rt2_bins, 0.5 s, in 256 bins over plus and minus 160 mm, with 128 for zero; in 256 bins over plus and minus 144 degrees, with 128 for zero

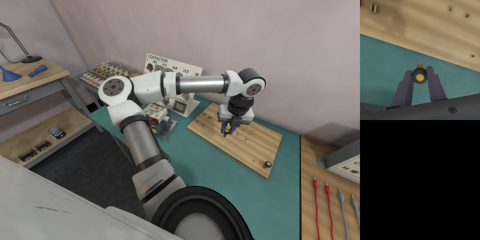R 606 -54 149, 1 0 -100, 19 -98 1, 24. Base. Head 20 47. Camera 245 27 552, 64 23 -73, 34 -94 0

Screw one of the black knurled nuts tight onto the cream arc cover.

0 137 219 140 128 128 132 226 128 128 128 128 128
